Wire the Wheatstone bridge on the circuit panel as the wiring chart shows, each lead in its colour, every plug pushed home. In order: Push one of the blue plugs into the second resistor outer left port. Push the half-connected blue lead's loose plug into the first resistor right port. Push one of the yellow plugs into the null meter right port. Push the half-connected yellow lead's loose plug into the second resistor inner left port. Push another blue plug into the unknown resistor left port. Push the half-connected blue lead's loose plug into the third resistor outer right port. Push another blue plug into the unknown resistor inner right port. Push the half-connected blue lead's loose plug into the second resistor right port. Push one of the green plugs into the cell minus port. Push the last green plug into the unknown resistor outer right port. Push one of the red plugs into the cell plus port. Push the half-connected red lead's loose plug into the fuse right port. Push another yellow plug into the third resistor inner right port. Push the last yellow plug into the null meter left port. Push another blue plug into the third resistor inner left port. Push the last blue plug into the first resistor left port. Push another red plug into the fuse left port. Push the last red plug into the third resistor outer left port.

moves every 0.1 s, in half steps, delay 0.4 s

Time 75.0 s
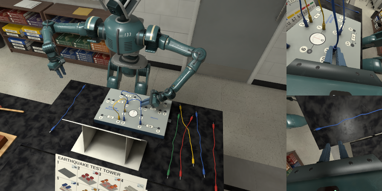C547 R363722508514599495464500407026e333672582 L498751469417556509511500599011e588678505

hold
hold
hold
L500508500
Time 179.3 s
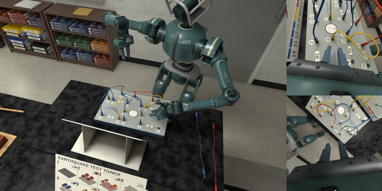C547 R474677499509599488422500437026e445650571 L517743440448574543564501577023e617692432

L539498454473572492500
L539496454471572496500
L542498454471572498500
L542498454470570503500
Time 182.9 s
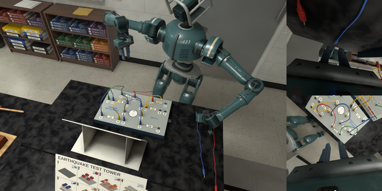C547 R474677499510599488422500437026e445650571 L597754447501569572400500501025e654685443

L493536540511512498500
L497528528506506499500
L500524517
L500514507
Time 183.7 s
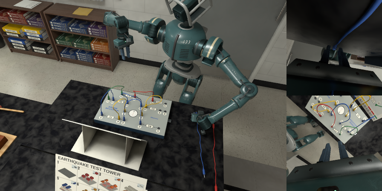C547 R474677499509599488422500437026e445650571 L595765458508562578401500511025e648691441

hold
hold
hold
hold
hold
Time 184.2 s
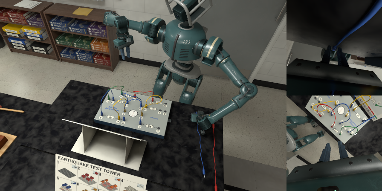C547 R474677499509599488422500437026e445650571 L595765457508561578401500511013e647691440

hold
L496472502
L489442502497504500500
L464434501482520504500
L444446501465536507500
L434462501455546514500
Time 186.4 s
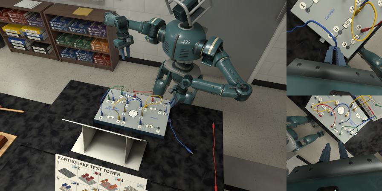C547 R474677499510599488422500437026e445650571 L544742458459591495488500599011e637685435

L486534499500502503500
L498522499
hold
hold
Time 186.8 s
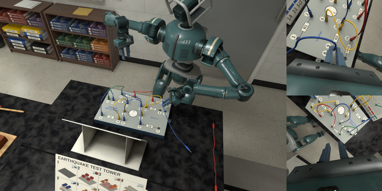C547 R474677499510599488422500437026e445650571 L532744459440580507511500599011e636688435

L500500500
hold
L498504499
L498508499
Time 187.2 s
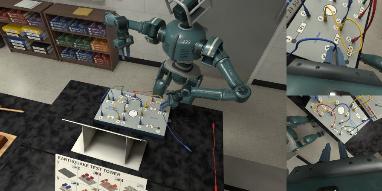C547 R474677499509599488422500437026e445650571 L532748458439579507511500599011e635689435

L498510499
L500510500
L500510500
L500510500
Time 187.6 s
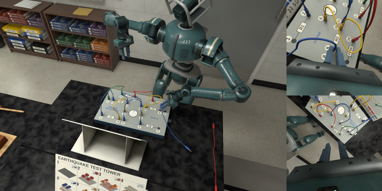C547 R474677499509599488422500437026e445650571 L531749458439579507511500599011e635690435

hold
hold
hold
L500512500
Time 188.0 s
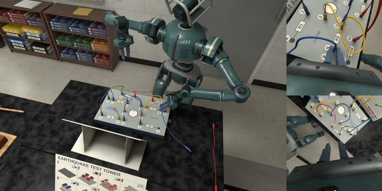C547 R474677499509599488422500437026e445650571 L531751458439579507511500599011e635691435

L500522500
L500526500
L500524500
L501524498
L501526498
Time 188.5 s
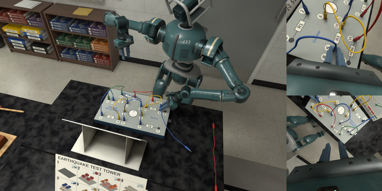C547 R474677499509599488422500437026e445650571 L531752458439579507511500599011e635692435

hold
hold
hold
L501508498
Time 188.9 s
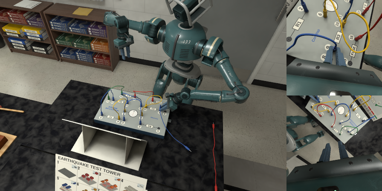C547 R474677499509599488422500437026e445650571 L531755458438578507511500599011e635693436

L503500500
L502498501
hold
hold
hold
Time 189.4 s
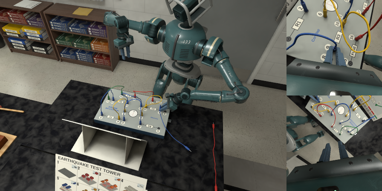C547 R474677499510599488422500437026e445651571 L531755458439579507511500599011e635693435

L501498498500500500511
hold
hold
hold
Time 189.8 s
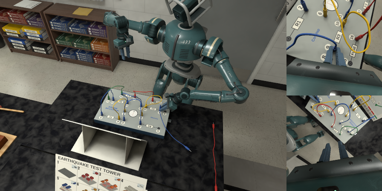C547 R474677499510599488422500437026e445650571 L531755458439579507511500599011e634693435

L502494501
L516470499
L530440497
L534408495
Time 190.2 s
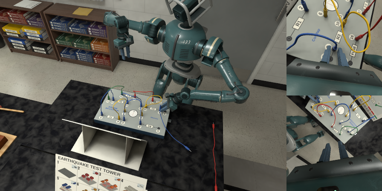C547 R474677499509599488422500437026e445650571 L532754458439579507511500599022e635692435

L529386494
L520374493500494497500
L512374494500482493504
L506394495501460488500e476448485
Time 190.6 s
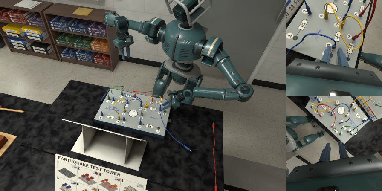C547 R474677499510599488422500437026e445650571 L536743458439579506511500599022e641686436

L502420494502440484500
L502440491503430482500
L503450490506426482500
L504456485508424483500
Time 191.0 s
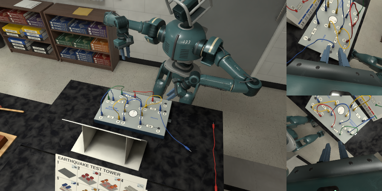C547 R474677499509599488422500437026e445651571 L540718456442582498496500600026e643675435

L506458482510424483500
L508464476514426485500
L510468470514426488500
L512474467514426491500
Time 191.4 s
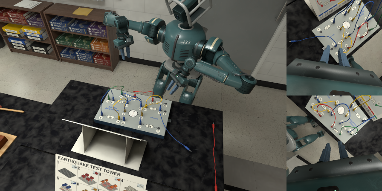C547 R474677499509599488422500437026e445651570 L540706454460588475446500584026e626666431

L513478462516426492500e482476501
L515484459518426493500e494466505
L517490458518426496500e501472506
L515492456517426500500e508486503
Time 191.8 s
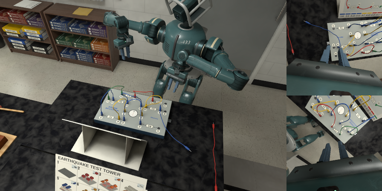C547 R474677499509599488422500437026e445651570 L543699448484594469411500545026e616659430

L515496456519426502500e515488504
L516498455519426504500e521484506
L515502456517426508500
L517504458514428511500
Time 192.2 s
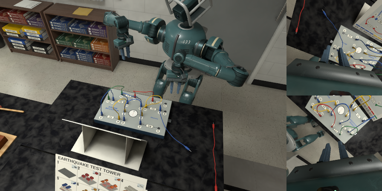C547 R474677499509599488422500437026e445650571 L546696440502598478400500492026e615655431

L517510458514428511500
L517512458513426512500
L513514460512426514500
L513518462508428516500
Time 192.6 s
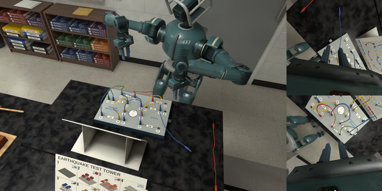C547 R474677499510599488422500437026e445650571 L549697431505600493418500442026e620654432

L513522462507428518500e547514507
L513528465504428518500e548518509
L511530468501426518500e544528508
L512534471498426519500e544524511
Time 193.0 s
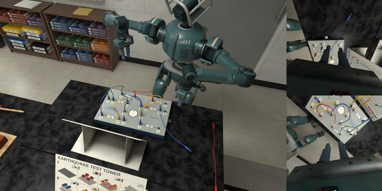C547 R474677499510599488422500437026e445650571 L552700422496600502460500408026e627658432

L510534473498428519500
L509536474496426519500
L510540477492426517500
L507540480491426516500
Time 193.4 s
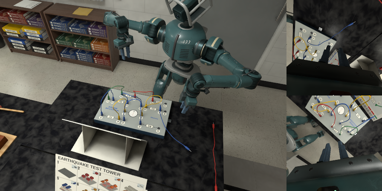C547 R474677499510599488422500437026e445650571 L555706415482598497513500401026e637662434

L506540482489426514500
L505544484488426513500
L506544485486426512500
L505542486484426508500
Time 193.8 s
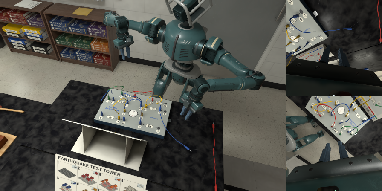C547 R474677499510599488422500437026e445650571 L557714410476595481561500421026e643666436

L505544486484424505500e456508482
L505544486482426504500
L505544486480426503500
L506546489483424500500e420518480
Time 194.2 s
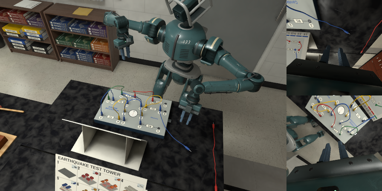C547 R474677499509599488422500437026e445650571 L558723407485590459593500464026e641669435

L506548489482424497500e408518484
L505558486482426494500
L506570485485432494500
L509578484491454496500
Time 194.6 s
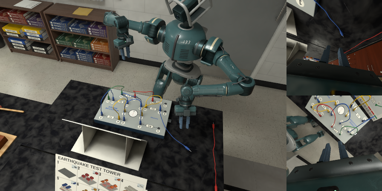C547 R474677499509599488422500437026e445650571 L559733404510583446598500518026e627672431

L512580484495478496500
L508552489498492499500
L501520496
L498500499
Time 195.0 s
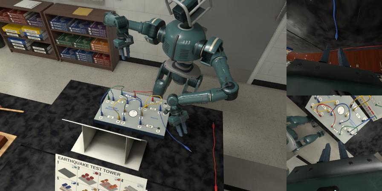C547 R473677499510599488422500437026e445651570 L561747401539576448580500560026e610681430

hold
hold
hold
L515522484495496496500
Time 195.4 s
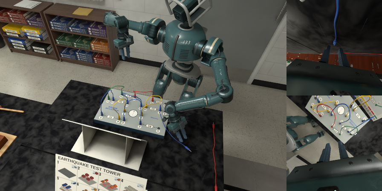C547 R474677499509599488422500437026e445651570 L562753400541576449578500563026e609684430

L528544469490490493500
L531550465492490491500
L523540472492492494500
L518532483495496496500
L510524490
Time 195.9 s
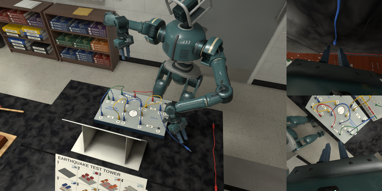C547 R474677499509599488422500437026e445651570 L565758397545573448576500565026e608687430

L504514495
L501506498
hold
L501504498500500500500
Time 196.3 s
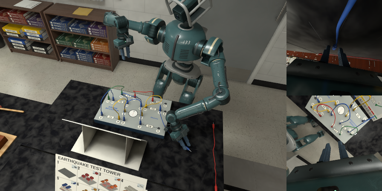C547 R474677499509599488422500437026e445651570 L569765392549570447573500568026e607691431

L501504498500500500474
hold
hold
hold
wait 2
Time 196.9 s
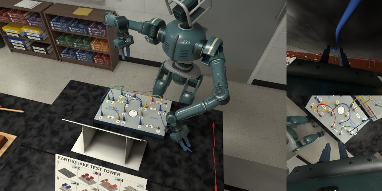C547 R474677499509599488422500437026e445651570 L569765392549569448573499568022e606691432

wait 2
L496472502
L491442506502500504500e513464492
L472432517517496518500e519458492
L456442532536494532500e528464493
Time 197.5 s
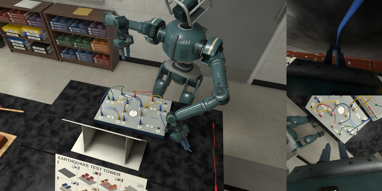C547 R474677499509599488422500437026e445651570 L569765392549569447573500568012e606691432

L446460539548492543500e531476495
L440470540550492550500
L439476542551492553500
L441478543551492553500
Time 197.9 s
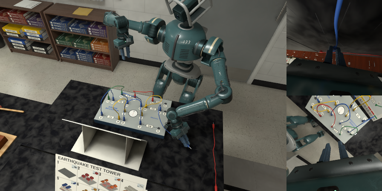C547 R474677499509599488422500437026e445650571 L565755395544577454572500569011e610684430

L439480545549492554500
L439480545549492554500
L439480542548492556500
L439478542547492555500
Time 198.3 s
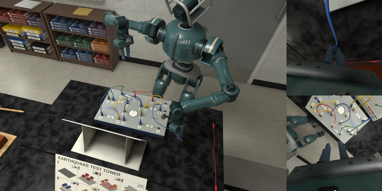C547 R474677499510599488422500437026e445650571 L553749403513598487568500573011e617683430

L441480543545490556500
L443482540541492553500
L451500536530494537500
L458520529517496520500
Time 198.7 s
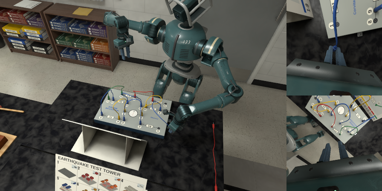C547 R474677499510599488422500437026e445650571 L540744412474594521564500577011e622688432

L474534518
L490534507500500503500
L498522503
L502510501
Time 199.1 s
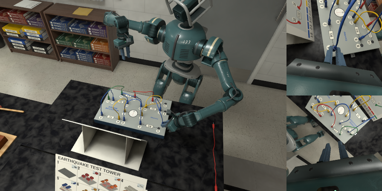C547 R474677499509599488422500437026e445650571 L529742420445573541560500580011e623697434

L502502501500500500500
hold
hold
L500504500
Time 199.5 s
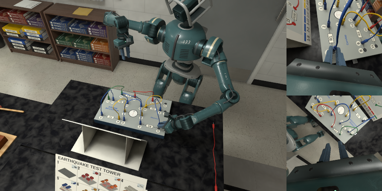C547 R474677499509599488422500437026e445650571 L526748422443571542559500580011e622699435

L500508503
L500510503
L500510503
L500512500
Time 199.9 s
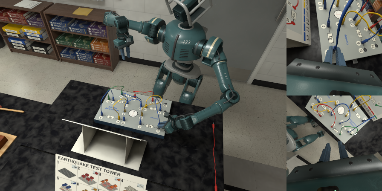C547 R474677499509599488422500437026e445650571 L526748422443571542559500580011e622699435

L500510500
L500506500
hold
hold
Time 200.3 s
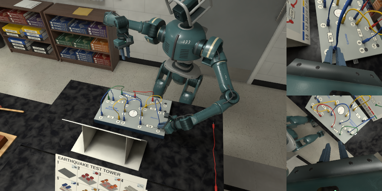C547 R474677499509599488422500437026e445650571 L526751423444571542559500580011e622700435

L500512500
L500522500
L500528500
L500524500
L500526500
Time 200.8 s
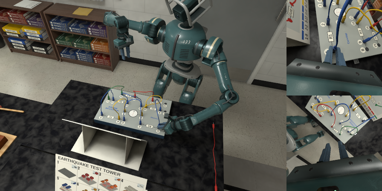C547 R474677499509599488422500437026e445650571 L526751423443571542559500580011e622701435

L500526500
hold
L500518500
hold
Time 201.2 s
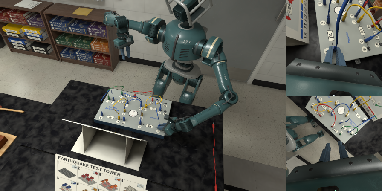C547 R474677499509599488422500437026e445650571 L527754423443570542560500580011e621702436

hold
L500508500
L500500500
L500498500
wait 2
